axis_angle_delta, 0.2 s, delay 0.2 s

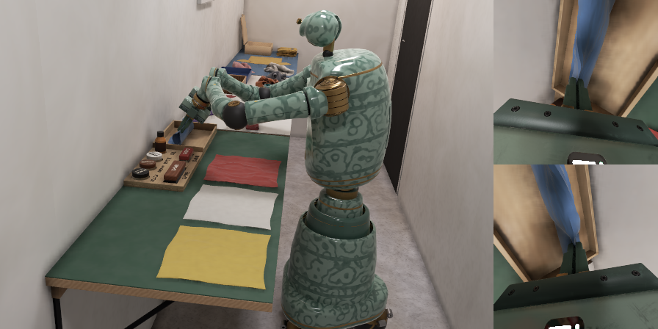R 651 -138 84, 54 1 -84, 84 0 54, 2. L 648 24 81, 54 0 -84, -84 0 -54, 2. Base. Camera 219 1847 674, 8 -93 -36, -99 -11 6

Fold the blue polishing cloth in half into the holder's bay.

right position: -2.5 0.0 -2.4; rotation: -0.04 0.32 -0.95 0.2; gripper: 0.5
left position: -2.5 0.1 -2.5; rotation: -0.01 0.80 -0.60 0.5; gripper: 0.1
